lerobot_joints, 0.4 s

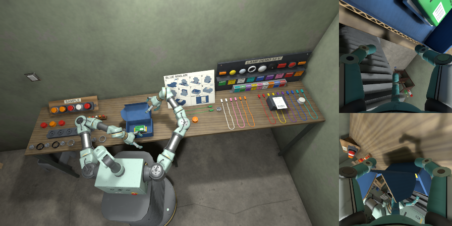R joints 92 30 -75 66 -90 100 -30, 596 -89 986, -7 67 -74, -81 -47 -35, 95, tips 0 -55 147, 48 28 146, -48 28 147. L joints 99 27 -90 139 -120 79 69, 328 -10 897, 10 -42 -90, 90 -34 26, 96, tips 0 56 147, 48 -28 147, -48 -28 147. Torso joints 245. Base. Camera -275 -429 2238, 54 11 -83, 5 -99 -10
{"right_j1.pos": 92.2, "right_j2.pos": 30.2, "right_j3.pos": -74.5, "right_j4.pos": 65.8, "right_j5.pos": -90.3, "right_j6.pos": 100.4, "right_j7.pos": -30.3, "right_grip.pos": 67, "right_thumb_x.pos": 0.0, "right_thumb_y.pos": -55.2, "right_thumb_z.pos": 146.6, "right_index_x.pos": 47.6, "right_index_y.pos": 27.8, "right_index_z.pos": 146.5, "right_middle_x.pos": -48.2, "right_middle_y.pos": 27.7, "right_middle_z.pos": 146.6, "left_j1.pos": 98.8, "left_j2.pos": 27.4, "left_j3.pos": -89.6, "left_j4.pos": 139.2, "left_j5.pos": -119.7, "left_j6.pos": 78.8, "left_j7.pos": 69.2, "left_grip.pos": 67, "left_thumb_x.pos": 0.0, "left_thumb_y.pos": 55.9, "left_thumb_z.pos": 146.6, "left_index_x.pos": 48.2, "left_index_y.pos": -28.0, "left_index_z.pos": 146.8, "left_middle_x.pos": -48.4, "left_middle_y.pos": -28.0, "left_middle_z.pos": 146.6, "t1.pos": 245.0, "forward.pos": 0.0, "left.pos": 0.0, "turn_left.pos": 0.0}

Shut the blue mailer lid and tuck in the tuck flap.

{"right_j1.pos": 92.5, "right_j2.pos": 34.5, "right_j3.pos": -73.0, "right_j4.pos": 76.6, "right_j5.pos": -90.9, "right_j6.pos": 98.0, "right_j7.pos": -23.1, "right_grip.pos": 69, "right_thumb_x.pos": 0.0, "right_thumb_y.pos": -57.2, "right_thumb_z.pos": 146.7, "right_index_x.pos": 49.6, "right_index_y.pos": 28.8, "right_index_z.pos": 146.4, "right_middle_x.pos": -48.5, "right_middle_y.pos": 27.9, "right_middle_z.pos": 146.6, "left_j1.pos": 98.8, "left_j2.pos": 27.3, "left_j3.pos": -89.5, "left_j4.pos": 139.2, "left_j5.pos": -119.7, "left_j6.pos": 78.8, "left_j7.pos": 69.2, "left_grip.pos": 68, "left_thumb_x.pos": 0.0, "left_thumb_y.pos": 57.3, "left_thumb_z.pos": 146.6, "left_index_x.pos": 49.1, "left_index_y.pos": -28.6, "left_index_z.pos": 146.8, "left_middle_x.pos": -48.2, "left_middle_y.pos": -28.6, "left_middle_z.pos": 146.7, "t1.pos": 245.0, "forward.pos": 0.0, "left.pos": 0.1, "turn_left.pos": 0.0}
